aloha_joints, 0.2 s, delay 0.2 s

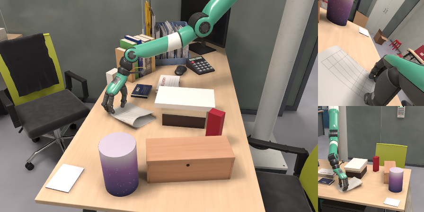R joints -21 38 40 24 -46 -44, 739 337 757, 3 -2 -100, 61 79 0, 46, tips 21 25 153, 30 92 154, 6 91 154. Camera 430 1356 1452, 8 -83 -55, -100 -10 0
[-0.369, 0.658, 0.692, 0.419, -0.807, -0.767, 0.39, 0.021, 0.025, 0.153, 0.030, 0.092, 0.154, 0.006, 0.091, 0.154]

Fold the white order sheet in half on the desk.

[-0.356, 0.582, 0.893, 0.382, -0.930, -0.716, 0.45, 0.021, 0.021, 0.154, 0.030, 0.094, 0.155, 0.006, 0.095, 0.155]
